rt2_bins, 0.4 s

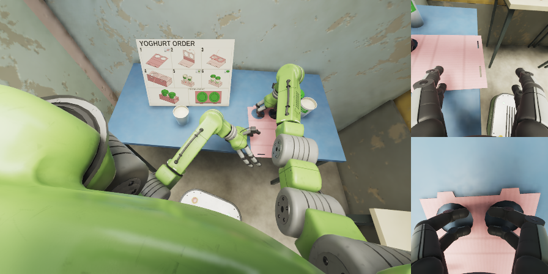R 636 -102 2, 0 0 -100, 29 -96 0, 30, tips 17 -24 131, 18 22 130, -18 22 130, -18 -24 131. L 405 -81 51, 15 -75 -64, -97 -23 4, 126, tips 18 74 147, 18 -74 147, -18 -74 147, -18 74 147. Base. Camera 91 23 680, 41 16 -90, 37 -93 0

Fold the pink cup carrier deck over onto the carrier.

0 128 128 129 131 116 128 224 128 128 128 128 128 128 128 128 128 128 128 128 127 124 113 128 128 128 0 128 128 128 128 128 128 128 128 128 128 128 128 128 128 128
